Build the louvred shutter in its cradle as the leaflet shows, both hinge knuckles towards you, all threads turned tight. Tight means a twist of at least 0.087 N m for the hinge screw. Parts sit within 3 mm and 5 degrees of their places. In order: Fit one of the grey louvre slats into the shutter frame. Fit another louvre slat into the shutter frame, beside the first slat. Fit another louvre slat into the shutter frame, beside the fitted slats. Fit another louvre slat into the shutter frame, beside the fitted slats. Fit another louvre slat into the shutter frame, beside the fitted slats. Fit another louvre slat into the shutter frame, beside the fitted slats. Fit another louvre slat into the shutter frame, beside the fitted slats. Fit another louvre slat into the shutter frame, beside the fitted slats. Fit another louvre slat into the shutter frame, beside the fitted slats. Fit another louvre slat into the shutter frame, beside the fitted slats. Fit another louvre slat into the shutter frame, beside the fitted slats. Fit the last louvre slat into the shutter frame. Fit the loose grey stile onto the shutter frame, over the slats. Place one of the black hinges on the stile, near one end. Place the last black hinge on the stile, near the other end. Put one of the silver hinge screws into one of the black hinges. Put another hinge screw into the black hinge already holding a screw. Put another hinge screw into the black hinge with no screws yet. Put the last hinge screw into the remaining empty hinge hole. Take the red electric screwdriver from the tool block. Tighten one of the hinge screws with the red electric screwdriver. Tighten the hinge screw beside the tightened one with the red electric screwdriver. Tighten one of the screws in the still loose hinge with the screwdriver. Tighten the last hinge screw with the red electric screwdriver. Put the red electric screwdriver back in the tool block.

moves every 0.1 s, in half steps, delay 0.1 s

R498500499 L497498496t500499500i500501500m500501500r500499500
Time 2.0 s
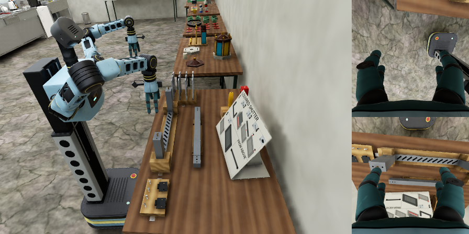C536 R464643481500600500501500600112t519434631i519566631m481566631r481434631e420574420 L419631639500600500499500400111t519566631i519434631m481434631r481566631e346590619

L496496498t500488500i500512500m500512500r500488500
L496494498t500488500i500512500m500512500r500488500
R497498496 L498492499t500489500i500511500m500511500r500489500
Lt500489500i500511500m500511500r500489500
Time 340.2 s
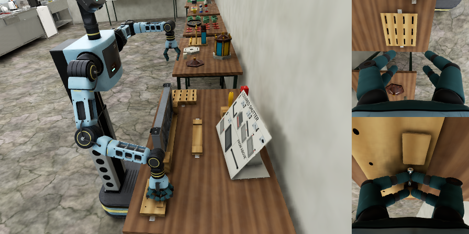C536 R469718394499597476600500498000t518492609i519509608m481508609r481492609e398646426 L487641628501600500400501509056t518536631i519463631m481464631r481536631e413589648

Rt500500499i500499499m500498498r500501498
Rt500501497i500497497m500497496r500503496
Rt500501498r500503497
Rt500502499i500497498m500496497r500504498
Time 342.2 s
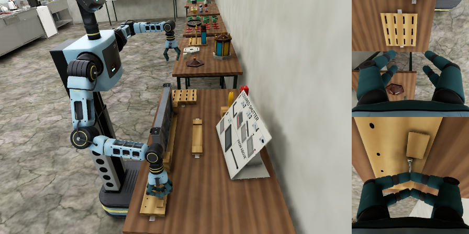C536 R470711395502597476600500508000t518494609i519507609m481506609r481493609e395644424 L487641628501600500400501509056t518536631i519463631m481464631r481536631e413589648

R498500499i500497498r500504498
Rm500496497r500504497
Rt500502498i500496497m500496497
Rt500501499i500498498m500497498r500503498
R497500496m500498498r500502498
Ri500499499
Rm500498498
hold
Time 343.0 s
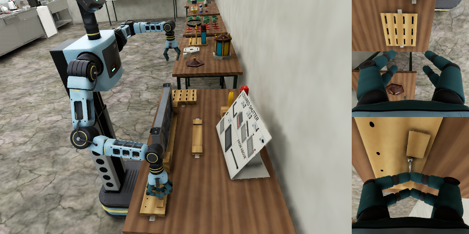C536 R470712394502597475600500508000t518494609i519507609m481506609r481493609e395644424 L487641628501600500400501509056t518536631i519463631m481464631r481536631e413589648

Rr500502499
hold
R496496503506498501500t500498501i500501500m500501500r500499500
R492492507515494505500t500487505i500511505m500512505r500488505
R490488511523490507500t500477507i500524508m500525508r500475508
R489488510527488509500t500477508i500527508m500528508r500473508
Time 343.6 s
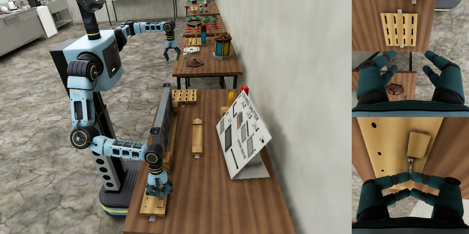C536 R469711395501598479600501510003t519490610i519509610m481508610r481491610e395644423 L487641628501600500400501509056t518536631i519463631m481464631r481536631e413589648

R488488512530488508500t500482505i500520505
R488488512530488508500t500490502i500510502
R488486512529488509500m500504500
R488486512529488509500r500499500
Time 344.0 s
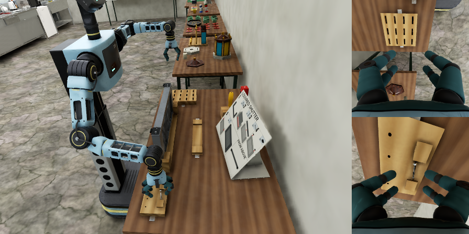C536 R467709397498600495599503517052t518466618i519534618m481535618r481466618e396642421 L487641628501600500400501509056t518536631i519463631m481464631r481536631e413589648

R488486512531488510500t500500499
R488488512531488508500
R487488514531486510500
R487488514529486509500t500499500
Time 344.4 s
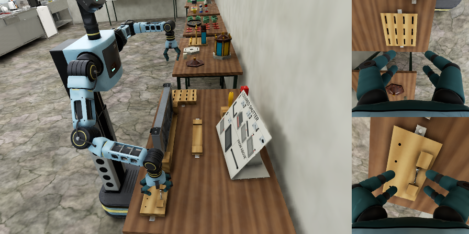C536 R465707400491599514596505526053t518465617i519535618m481535618r481465618e400641419 L487641628501600500400501509056t518536631i519463631m481464631r481536631e413589648

R490492511523490507500
R493500505515494505500
R496508503
R497512501
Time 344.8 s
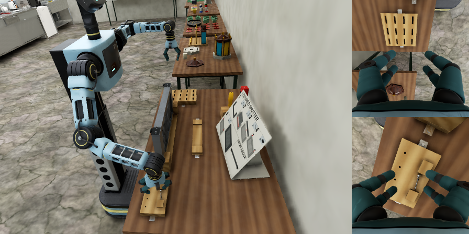C536 R464706402486596525595505532054t518465617i519535618m481535618r481465618e402640418 L487641628501600501400501509056t518536631i519463631m481464631r481536631e412589648

R497514501
R497514501
R498514499
R498514499
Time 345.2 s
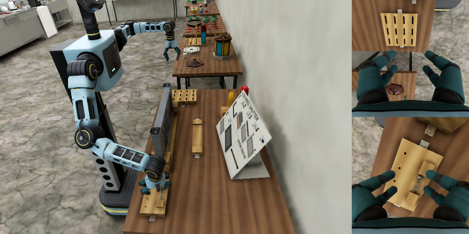C536 R464708402485595526594506532054t518465617i519535618m481535618r481465618e403640419 L487641628501600501400501509056t518536631i519463631m481464631r481536631e412589648

R498512499
hold
hold
hold
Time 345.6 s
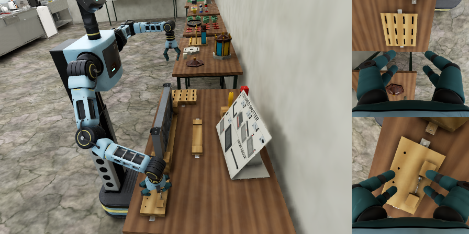C536 R464710402485595526594506532054t518465617i519535618m481535618r481465618e404640419 L487641628501600501400501509056t518536631i519463631m481464631r481536631e412589648

hold
hold
R500500500
hold
hold
R500498500
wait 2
R498514508
R497530516
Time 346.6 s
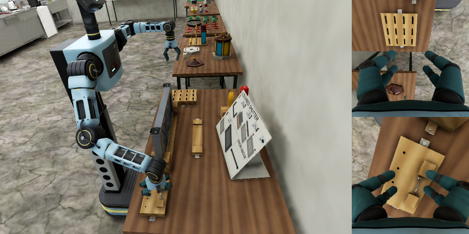C536 R464710402485595526594506532054t518465617i519535618m481535618r481465618e404640419 L487641628501600501400501509056t518536631i519463631m481464631r481536631e412589648

R492532516
R486522511
R480510506
R477504502
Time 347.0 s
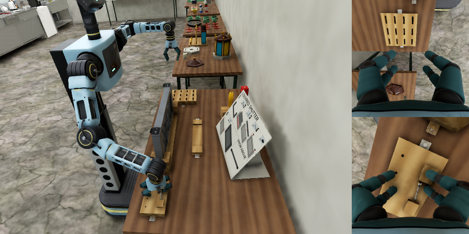C536 R463715405485595526594506532054t518465617i519535618m481535618r481465618e403641421 L487641628501600500400501509056t518536631i519463631m481464631r481536631e412589648

R475502501
R476502499
R474500499500500500500
R475500497
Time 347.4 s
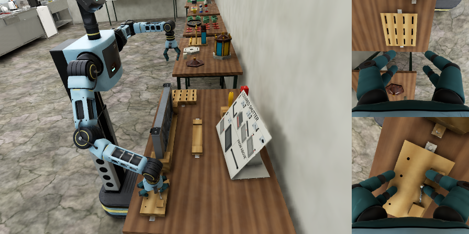C536 R460715405486596526595505532054t518465617i519535618m481535617r481465618e400641420 L487641628501600500400501509056t518536631i519463631m481464631r481536631e412589648

R476500495
R477500493
R478500491
R479500492
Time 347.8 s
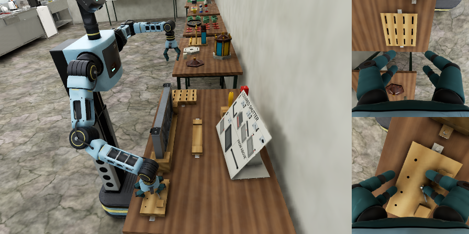C536 R456715404486596526595505532054t518465617i519535618m481535617r481465618e396641420 L487641628501600500400501509056t518536631i519463631m481464631r481536631e413589648

R486500493
Rm500501501
hold
hold
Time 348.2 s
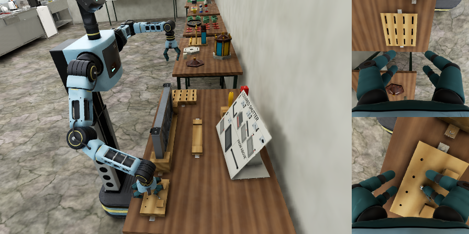C536 R453715403486596526595505532054t518465617i519535618m481535618r481465618e394641420 L487641628501600500400501509056t518536631i519463631m481464631r481536631e413589648

R499486502t500507494i500493494m500493494r500508494
R504474502500498500500t500511491i500489491m500489491r500511491
R512472497495488496500t500510493i500490492m500489492r500511492e501498498
R523482489491476491500t500509497i500491496m500491496r500509496
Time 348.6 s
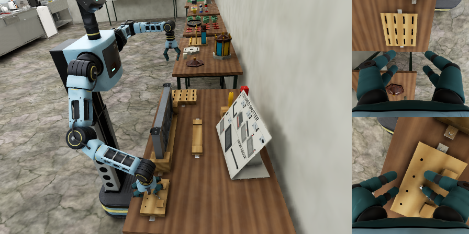C536 R454712403486596526594505533038t519474611i519528612m481528612r481472612e394640419 L487641628501600501400501509056t518536631i519463631m481464631r481536631e413589648

R529492485488466488500t500509499i500490498m500490498r500510498
R533496483486462487500t500505499i500495499m500494499r500506499
R532498480486462487500t500504500i500494500m500494500r500505500
R532496480485462484500t500502499i500497498m500497498r500503498
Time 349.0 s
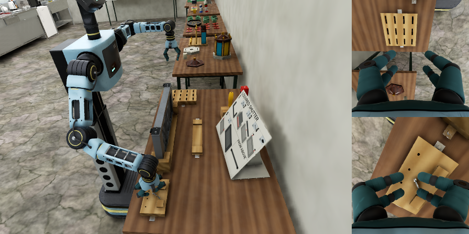C536 R458711401488598518588502548021t519482609i519519609m481519609r481481609e395640418 L487641628501600501400501509056t518536631i519463631m481464631r481536631e413589648

R532496480485462484500t500502500i500497500m500498500r500502500
R529498481487460485500t500502499i500497498m500497498r500503498
R520498490492458489500t500500501i500500501m500500501r500500501
R510498498495456493500i500500501r500500501
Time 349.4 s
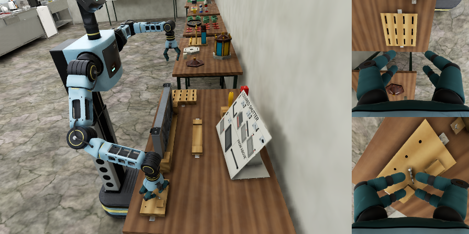C536 R464711397493600507575500566015t519485608i519516608m481516609r481484608e397638416 L487641628501600501400501509056t518536631i519463631m481464631r481536631e412589648

R502498505498454495500
R499498506500454496500
R497500505501452498500
R497500505499452497500
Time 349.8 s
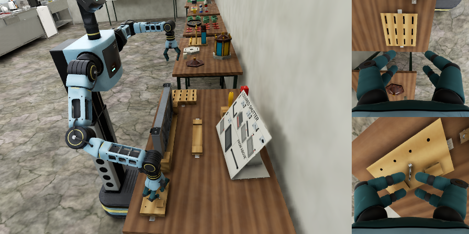C536 R465710397496600504554499584015t519484609i519516609m481516609r481484609e396636414 L487641628501600501400501509056t518536631i519463631m481464631r481536631e412589648

R499500506499452497500
R498498508500452496500
R498498508502452496500
R497498505502452496500
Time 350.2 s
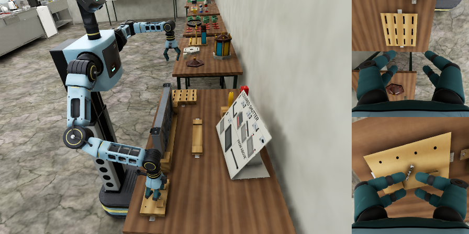C536 R465710399496600502528499596015t519484609i519516609m481516609r481484609e395635413 L487641628501600501400501509056t518536631i519463631m481464631r481536631e413589648

R499498506501454498500e498494495
R498498508499454497500
R498500508499452497500
R497500507500452496500
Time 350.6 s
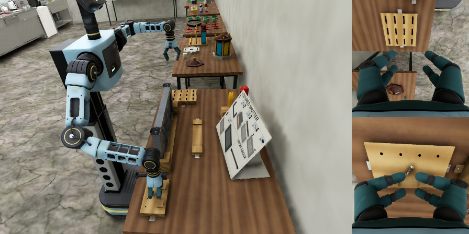C536 R466710400497600502500498600015t519484609i519516609m481516609r481484609e395633411 L487641628501600501400501509056t518536631i519463631m481464631r481536631e413589648

R499500506502452496500
R499498506501454498500
R499498506501454498500
R499498506499452497500
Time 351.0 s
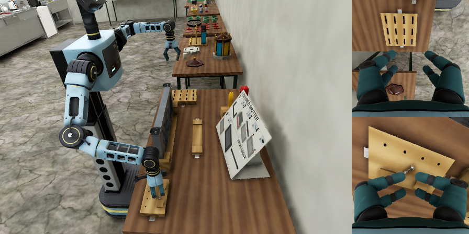C536 R466710401499600501469499595015t519484609i519516609m481516609r481484609e394631409 L487641628501600501400501509056t518536631i519463631m481464631r481536631e413589648

R497498505500452496500
R499498506500452496500
R498498508502452496500
R497500507501452498500
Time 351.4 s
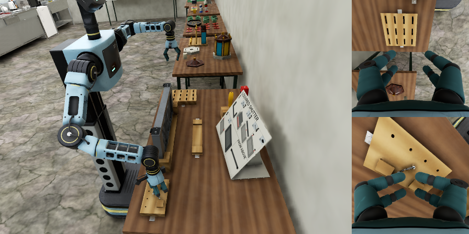C536 R466710402500600501443500582015t519484609i519516609m481516609r481484609e394628407 L487641628501600501400501509056t518536631i519463631m481464631r481536631e413589648

R496500505501454498500
R492500503501454498500
R491500500501454498500
R491500500503454499500
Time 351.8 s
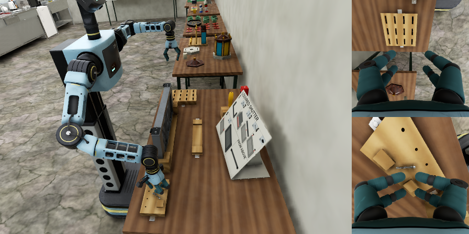C536 R465710403501600501425500566015t519484609i519516609m481516609r481484609e394627406 L487641628501600501400501509056t518536631i519463631m481464631r481536631e413589648

R491500500502454501500e500494496
R493500501502454501500
R493500501502454501500
R491500500503454499500
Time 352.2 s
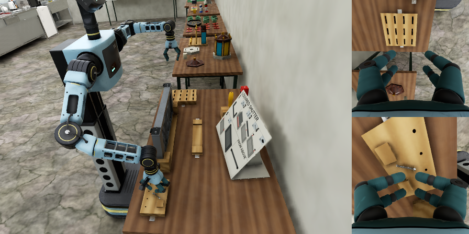C536 R464710403500600502410499543015t519484609i519516609m481516609r481484609e393625405 L487641628501600501400501509056t518536631i519463631m481464631r481536631e413589648

R491500500503454499500
R489500499501452498500
R490500502502454501500
R491500500502454501500
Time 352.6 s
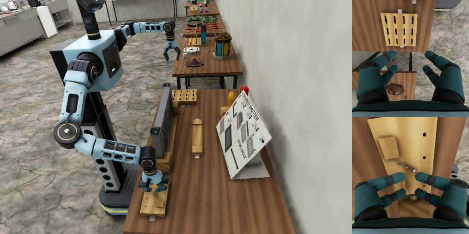C536 R463711403500600504401499516015t519484609i519516609m481516609r481484609e394623403 L487641628501600501400501509056t518536631i519463631m481464631r481536631e413589648

R493500501502454501500
R493500501503454499500
R491500500501454498500
R491500500501454498500
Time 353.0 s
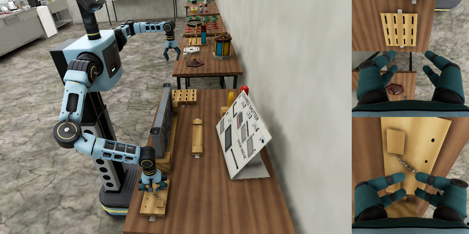C536 R462711403499600505401499485015t519484609i519516609m481516609r481484609e394621402 L487641628501600501400501509056t518536631i519463631m481464631r481536631e413589648

R490500502502452501500
R490500502502452501500
R491500500502454501500
R491500500503454499500
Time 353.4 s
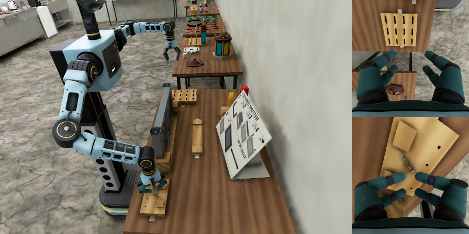C536 R460711404497600505408499461015t519484609i519516609m481516609r481484609e394619401 L487641628501600501400501509056t518536631i519463631m481464631r481536631e413589648

R492506498501454498500
R493510497500454500500
R494516495500452500500
R494514495500456500500
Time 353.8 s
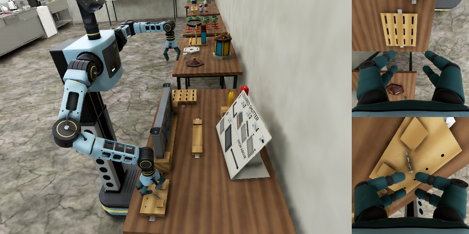C536 R459712403496600504422500437015t519484609i519516609m481516609r481484609e395618401 L487641628501600501400501509056t518536631i519463631m481464631r481536631e413589648

R495512497500468500500
hold
hold
hold
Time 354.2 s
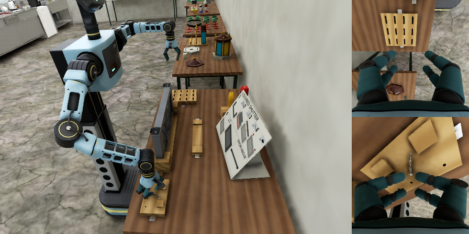C536 R458714403495600504437500422015t519484609i519516609m481516609r481484609e396619401 L487641628501600501400501509056t518536631i519463631m481464631r481536631e413589648

hold
R496508500
R496516500
R496522500
R496522498
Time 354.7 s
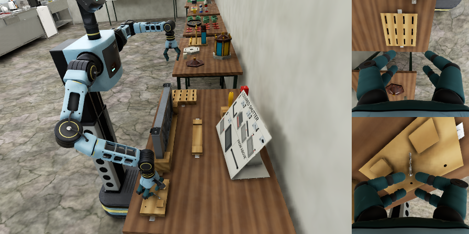C536 R458715403495600504437500422015t519484609i519516609m481516609r481484609e396620401 L487641628501600501400501509056t518536631i519463631m481464631r481536631e413589648

R498518499
R498512499
R498508499
hold
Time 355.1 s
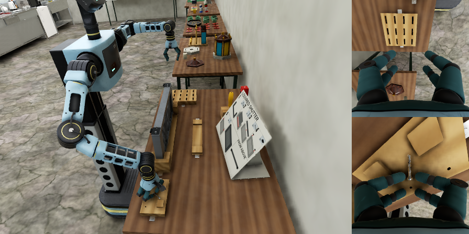C536 R458719403495600504437500422015t519484609i519516609m481516609r481484609e396622403 L487641628501600501400501509056t518536631i519463631m481464631r481536631e413589648

hold
R497502501
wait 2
R499504502t500505500i500495500m500495500r500505500
hold
